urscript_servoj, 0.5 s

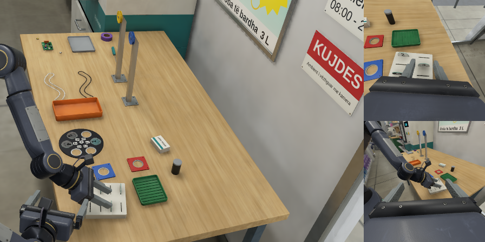R joints 40 -8 -3 127 61 76 50, 354 -238 245, 57 78 -27, 81 -59 2, 110. L joints -20 56 27 102 57 -46 110, 534 -131 65, 74 -29 -61, -36 -93 0, 47. Torso joints 495. Camera 126 -936 1109, 48 62 -61, 85 -49 18
servoj([0.6933, -0.1385, -0.0505, 2.2105, 1.0651, 1.3249, 0.8672]) # right
rq_move(0) # right
servoj([-0.3487, 0.9853, 0.4636, 1.7870, 0.9995, -0.7960, 1.9154]) # left
rq_move(146) # left
set_torso([0.495])

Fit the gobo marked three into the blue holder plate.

servoj([-0.3417, 1.0357, 0.4509, 1.7542, 0.9553, -0.7926, 1.9348]) # left
